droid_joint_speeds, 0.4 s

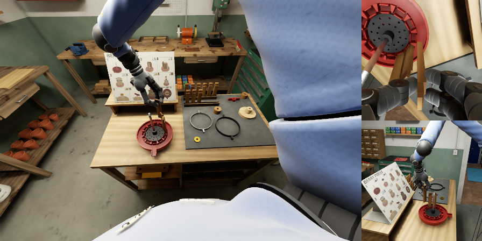R joints 128 -3 -130 100 -68 43 -148, 659 21 1086, -18 -36 -92, 82 -56 5, 7, tips 0 -16 176, 15 13 178, -15 14 178. Torso joints 728. Base. Head -10 50. Camera 132 -15 1539, 63 -12 -77, -18 -98 0

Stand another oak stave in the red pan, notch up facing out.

[-0.13, -0.03, 0.02, 0.05, 0.05, -0.13, 0.15, 1.00, 0.000, 0.000, 0.000, 0.000, 0.000, 0.000, 0.000, 0.000, 0.000, 0.000, 0.000, 0.000, 0.000, 0.00, 0.00]
